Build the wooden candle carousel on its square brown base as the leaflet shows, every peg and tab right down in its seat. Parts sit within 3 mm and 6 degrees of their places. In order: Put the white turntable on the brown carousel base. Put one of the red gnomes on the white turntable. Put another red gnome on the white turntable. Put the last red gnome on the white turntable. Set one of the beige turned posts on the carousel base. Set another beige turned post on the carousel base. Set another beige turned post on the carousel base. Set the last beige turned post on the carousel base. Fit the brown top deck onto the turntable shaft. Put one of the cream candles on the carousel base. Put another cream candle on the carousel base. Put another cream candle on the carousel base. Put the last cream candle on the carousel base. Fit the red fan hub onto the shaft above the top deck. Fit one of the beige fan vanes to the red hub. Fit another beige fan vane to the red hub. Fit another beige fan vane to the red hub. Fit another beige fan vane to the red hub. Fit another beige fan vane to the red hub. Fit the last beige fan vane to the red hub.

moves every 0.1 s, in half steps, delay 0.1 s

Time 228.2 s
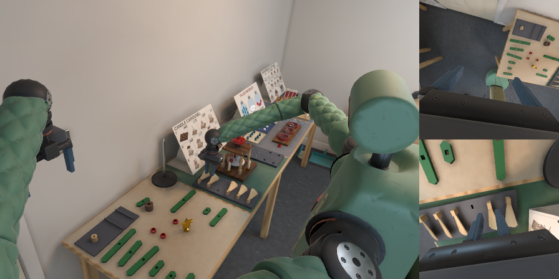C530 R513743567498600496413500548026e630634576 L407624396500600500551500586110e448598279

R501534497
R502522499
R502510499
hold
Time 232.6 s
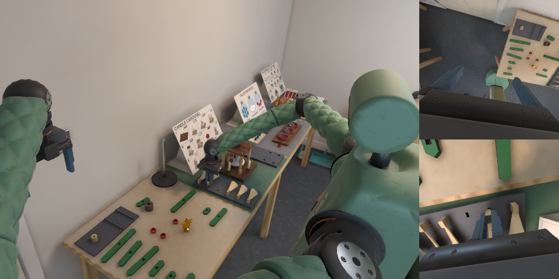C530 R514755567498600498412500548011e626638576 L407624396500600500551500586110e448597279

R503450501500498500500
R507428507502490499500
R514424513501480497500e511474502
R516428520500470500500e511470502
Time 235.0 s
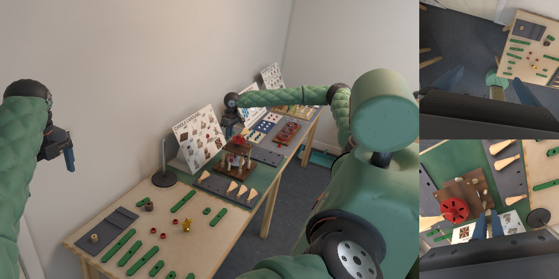C530 R537702602500600500442500418011e659623573 L407624397500600500551500586110e448597279

R523468530500462500500
R523468530500462500500
R524472527502462499500e497492499
R520474525502464499500e496492501
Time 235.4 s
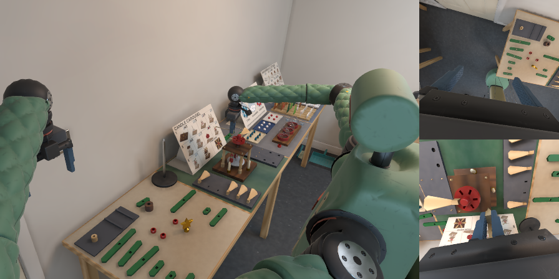C530 R542697608500600499467499406011e663622572 L407624396500600500551500586110e448597279

R518476522501468502500e496494501
R515480519500474500500
R513484515500478500500
R510488510500482500500
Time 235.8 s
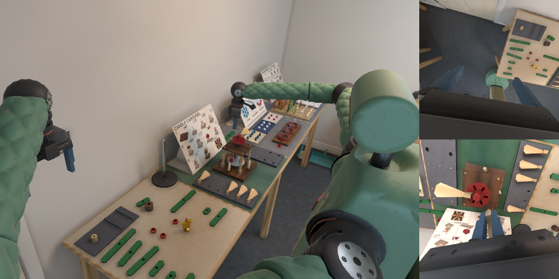C530 R546693613500600500489500401011e665621572 L407624396500600500551500586110e448598279

R510492508500486500500
R508496509500490500500
R507502507500494500500
R505516504501496502500
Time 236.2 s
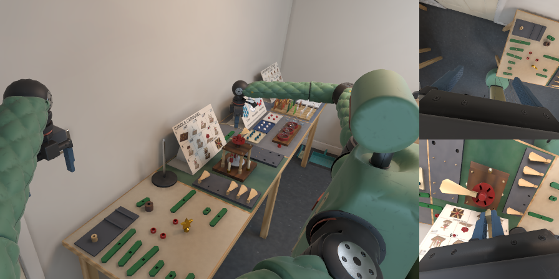C530 R547692616500600499498499400011e666621572 L407624396500600500551500586110e448598279

R503528501
R501530497
R501522497
R502510496
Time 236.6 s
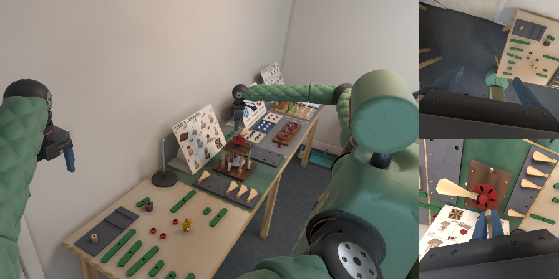C530 R548698616499600500499500400011e666622572 L407624396500600500551500586110e448598279

hold
hold
hold
hold
hold
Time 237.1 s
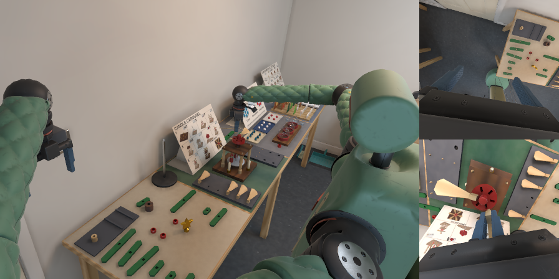C530 R548699616499600500499500400011e666623572 L407624396500600500551500586110e448598279

R499496496
hold
hold
R501494497
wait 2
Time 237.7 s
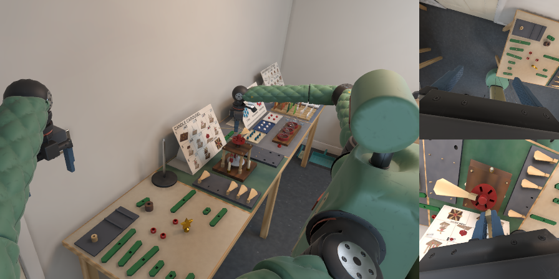C530 R548699616499600500499500400011e666623572 L407624396500600500551500586110e448598279

hold
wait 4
R502508506497500502500
R505520514495500503500
R504526512495500503500
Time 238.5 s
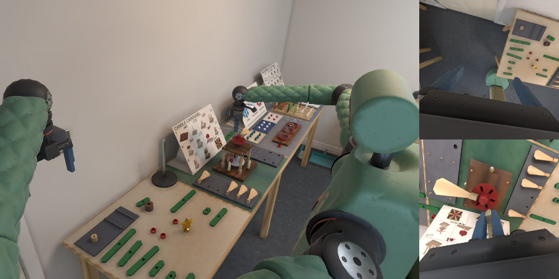C530 R548701617499600498499498400011e665623572 L407624396500600500551500586110e448598279

R502524506
R500522500
R503520498
R502516496
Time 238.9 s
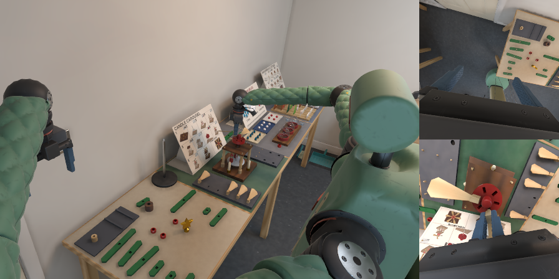C530 R548707619497600497499497400011e664624572 L407624397500600500551500586110e448598279

R501512497
R501512497
R501512497
R501512497
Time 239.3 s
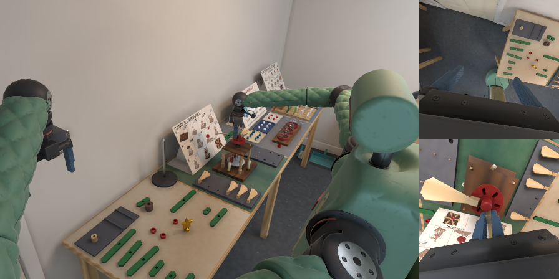C530 R548710619497600497499497400011e664625572 L407624396500600500551500586110e448598279

R501510497
R502506496
hold
hold
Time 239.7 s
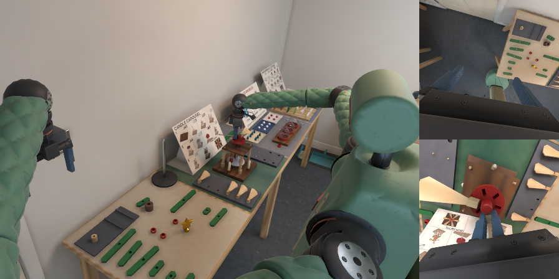C530 R548712619497600497499497400011e663625572 L407624396500600500551500586110e448597279

R501502497
R501502497500500500510
R501502497500500500505
hold
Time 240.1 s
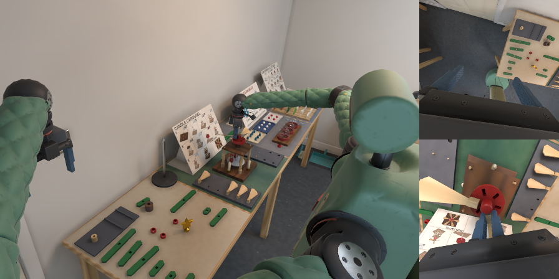C530 R548712619498600497499497400013e663625572 L407624396500600500551500586110e447598279

hold
hold
hold
hold
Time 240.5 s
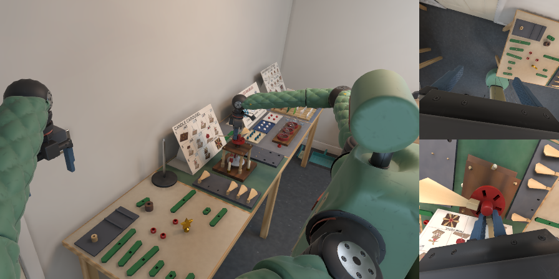C530 R548713619498600497499497400016e663626572 L407624397500600500551500586110e448598279

hold
R501494497
hold
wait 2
R502476496
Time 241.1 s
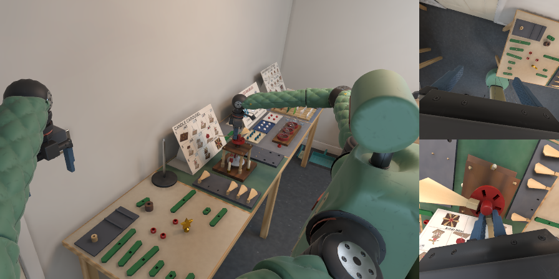C530 R548713619498600497499497400016e663625572 L407624397500600500551500586110e448598279

R502454496e488486504 Le493500515
R502440496
R500440493500498500510
R498452480500490500500
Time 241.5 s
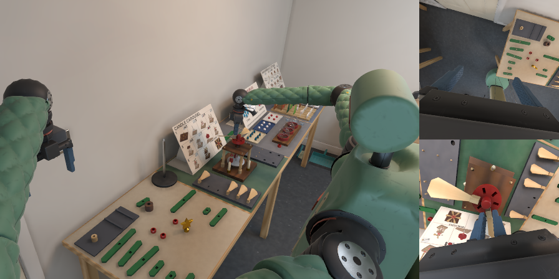C530 R548703618497600497500497400016e665623572 L407624396500600500551500586110e448597279

R495468465500482500500
R494490446502472499500
R492510432502466499500
R490526419501462502500
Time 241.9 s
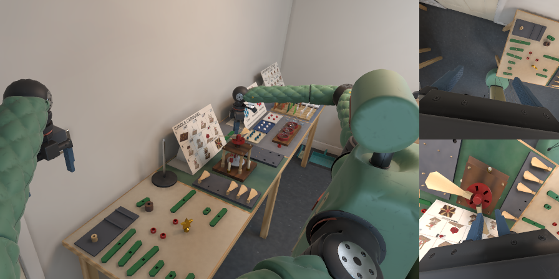C530 R546700609498600498518498402026e667623571 L407624396500600500551500586110e448597279

R491538416499462503500
R491546414501462502500
R489552410500460500500
R489556410500460500500e471506510
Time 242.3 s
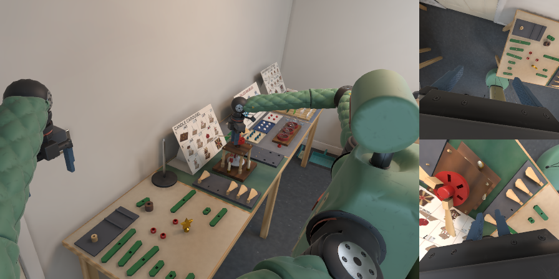C530 R545709594498600498541499409026e668625571 L407624396500600500551500586110e448597279

R489560410499460503500e468502510
R487560411499462503500e467508508
R488564409499460503500e461514510
R490564415499462503500
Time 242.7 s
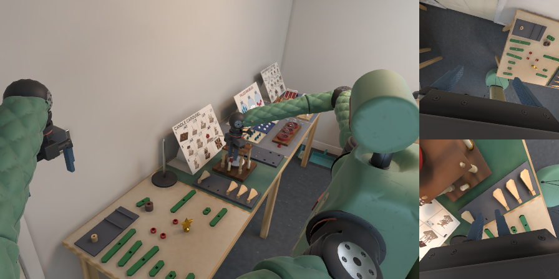C530 R542722576498600497565499424026e664626572 L407624396500600500551500586110e448597279

R492564418500464500500
R493558427500468500500
R492552435499470503500
R494544446499476503500
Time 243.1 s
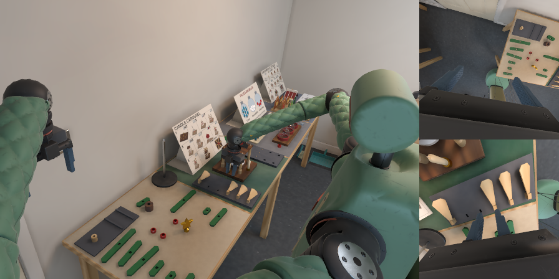C530 R540735560498600496582500442026e658629574 L407624396500600500551500586110e448597279

R496540459500482500500
R499538474500490500500
R498538487e467510506
R502532496e469506504
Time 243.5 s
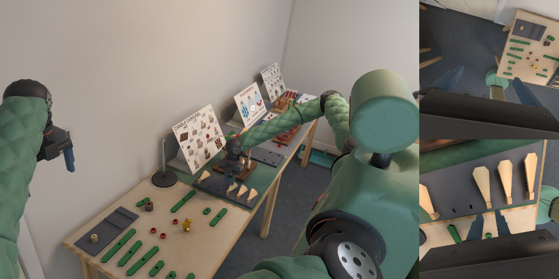C530 R539744553498600496588500452026e653632574 L407624396500600500551500586110e448597279

R502524499
R502512499
hold
hold
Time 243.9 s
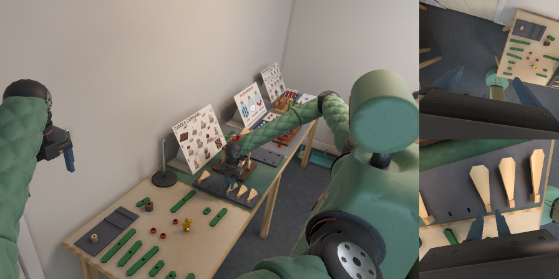C530 R539749553498600496588500452026e650633575 L407624396500600500551500586110e448597279

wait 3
R500498500
hold
R502498499
hold
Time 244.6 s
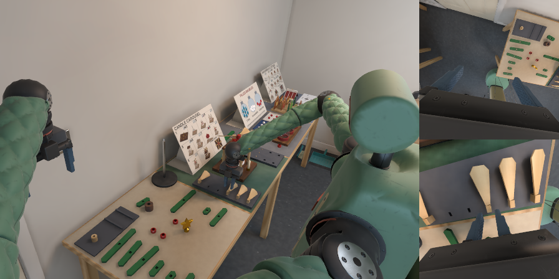C530 R539749553498600496588500452026e650633575 L407624396500600500551500586110e448597279

hold
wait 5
R502514499
R499530498
R499538498
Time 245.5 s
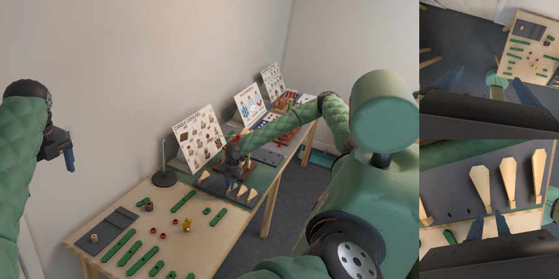C530 R539751553498600496588500452026e650634575 L407624396500600500551500586110e448597279

R500534500
R502528499
R501520497
R502508499
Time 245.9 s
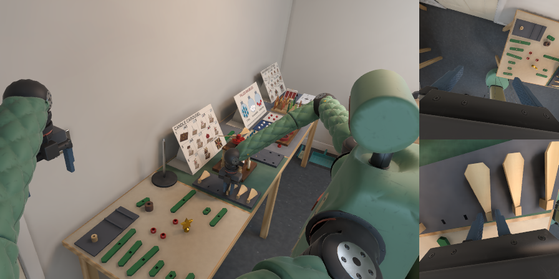C530 R539759553498600496588500452026e646636575 L407624396500600500551500586110e448597279

hold
R502498499
R501498497500500500474
hold
R502496499
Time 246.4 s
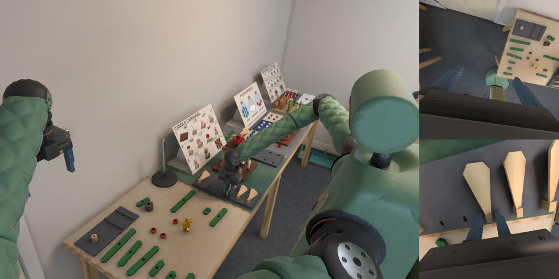C530 R539760553498600496588500452026e646637575 L407624396500600500551500586110e448597279

hold
R502496499502500499500
R502492499504500499500
R502490499506500498500
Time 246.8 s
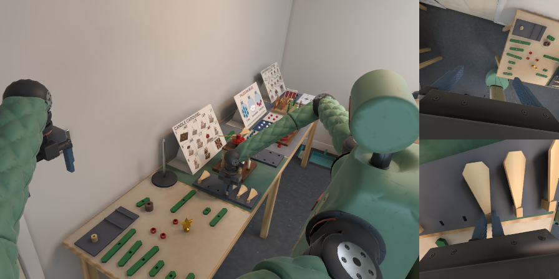C530 R539760553498600496588500452011e646637575 L407624396500600500551500586110e448597279

R502486499
R501484497
R501480497
R501480497
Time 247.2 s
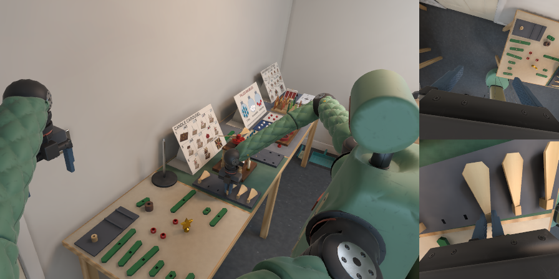C530 R539758553499600498588500452011e646636575 L407624396500600500551500586110e448597279

R502482499
R502488499
hold
R501496497
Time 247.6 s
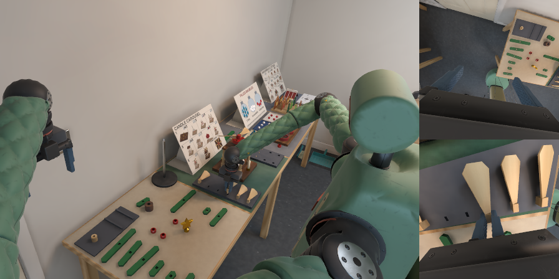C530 R539755553499600498588500452011e647636575 L407624396500600500551500586110e448597279

hold
hold
R502474499
R503452501500502500500e503486501
R505442511500514500500e510478500
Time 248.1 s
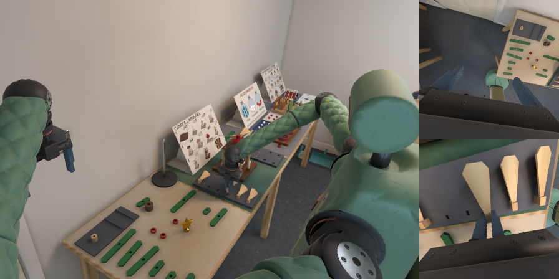C530 R539752553499600499588501452011e648635575 L407624396500600500551500586110e448597279

R509446520499526498500
R512452528499536498500
R513454533501540497500
R514456534502540499500
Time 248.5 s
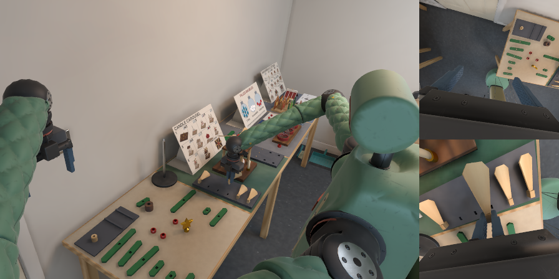C530 R540741558499600498576500435011e653631574 L407624396500600500551500586110e448597279

R512454535502540499500
R514454534500540500500
R512450535499540498500
R513452537499540498500
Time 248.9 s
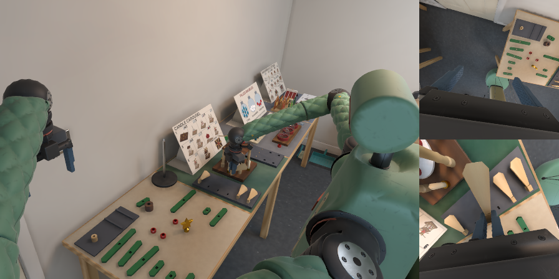C530 R543732565499600499554499416011e660629573 L407624396500600500551500586110e448597279

R515454536501540497500
R513454537502540499500
R513454537500540500500
R513454537500540500500
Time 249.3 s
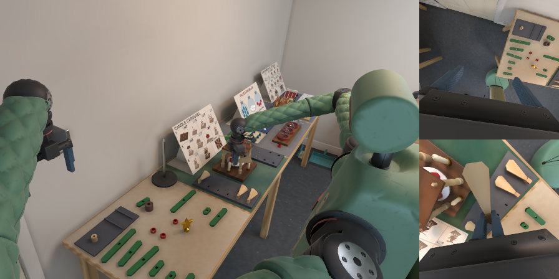C530 R546723574500600499528499404011e666628572 L407624396500600500551500586110e448597279

R515454536499540498500
R515456536499540498500e501488502
R515454539499540498500
R512454538502540499500
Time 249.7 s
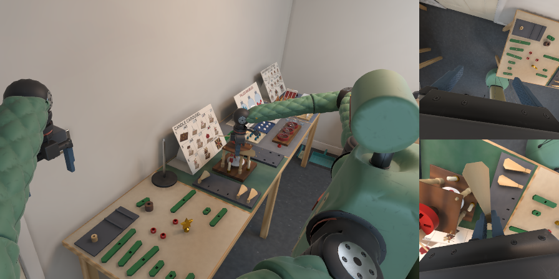C530 R548715582500600498499498400011e670626570 L407624397500600500551500586110e448597279

R513458537502540499500
R515458539500540500500
R515458536499540498500
R515458536499540498500
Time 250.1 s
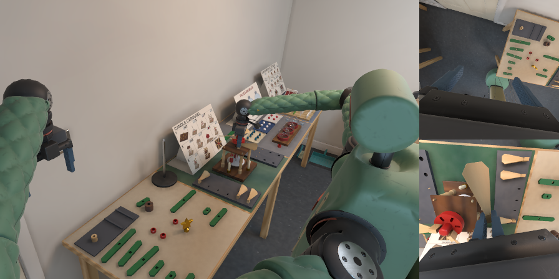C530 R551707590500600498471498404011e674625569 L407624396500600500551500586110e448597279

R513462537500540500500
R513464537500540500500
R513466537500540500500
R514468534500538500500
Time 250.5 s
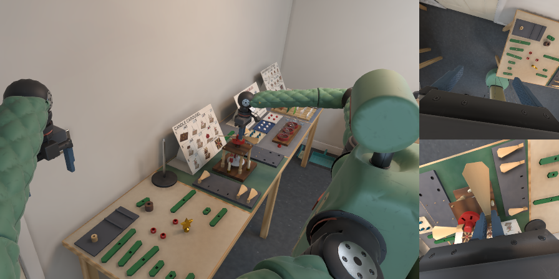C530 R554699598499600497444497417011e676624568 L407624396500600500551500586110e448597279

R513472533500538500500
R512476531500536500500
R511482526499532498500
R508486522500526500500
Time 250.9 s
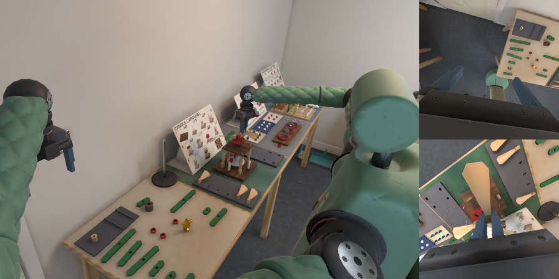C530 R557694606499600497423497437011e677624568 L407624396500600500551500586110e448597279

R506490515500522500500
R506494513500518500500
R505500511500514500500
R504510509500510500500
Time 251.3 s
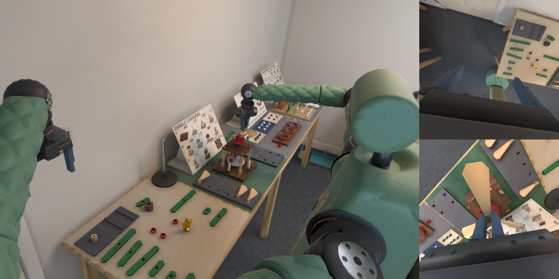C530 R557694610498600497415497447011e677624568 L407624396500600500551500586110e448597279

R506522508500506500500
R503534505500504500500
R503540501
R501534497e478498508 Le493502515
